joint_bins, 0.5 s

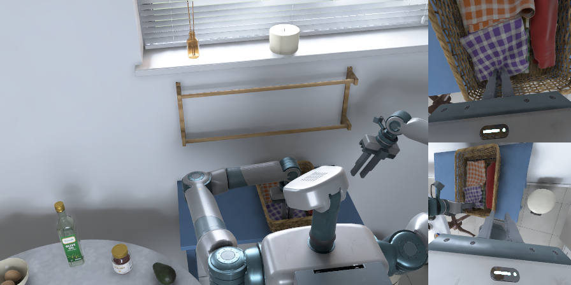R joints 121 65 -111 112 114 -71 45, 557 -307 220, 14 37 -92, -1 -93 -37, 29. L joints 82 12 -88 100 82 -91 87, 542 -40 25, 0 -1 -100, -1 -100 0, 11. Torso joints 604. Base. Camera -752 311 1364, 81 -5 -58, -10 -99 -5

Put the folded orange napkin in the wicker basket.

128 128 128 128 128 128 128 58 128 130 128 129 129 127 127 44 128 128 128 128
